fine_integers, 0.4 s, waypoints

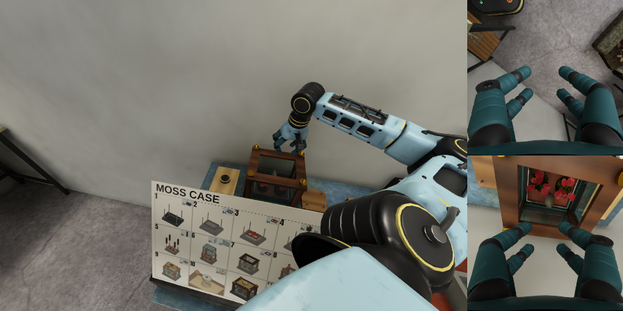R 369 -505 273, 17 -13 -98, 64 77 1, 34, tips 19 -25 131, 19 25 131, -19 25 131, -19 -25 131. L 444 393 297, 1 0 -100, 10 100 0, 36, tips 19 26 131, 19 -26 131, -19 -26 131, -19 26 131. Base. Head -39 44. Camera 116 -52 700, 56 -45 -70, -62 -78 0
36927,-50517,27293,10043,27567,-999,3389,1875,-2500,13106,1857,2509,13109,-1857,2509,13121,-1857,-2498,13136,44376,39267,29732,1529,31326,-19,3561,1876,2563,13118,1857,-2619,13099,-1857,-2610,13133,-1857,2567,13095,0,0,0,-6746,7691

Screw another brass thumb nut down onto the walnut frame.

36097,-56253,26875,-4376,28024,667,3400,1875,-2506,13102,1857,2518,13103,-1857,2514,13116,-1857,-2506,13131,44376,39266,29716,1529,31332,-31,3555,1878,2560,13106,1857,-2576,13092,-1857,-2589,13115,-1857,2527,13092,-10,-5,2,-6740,7691
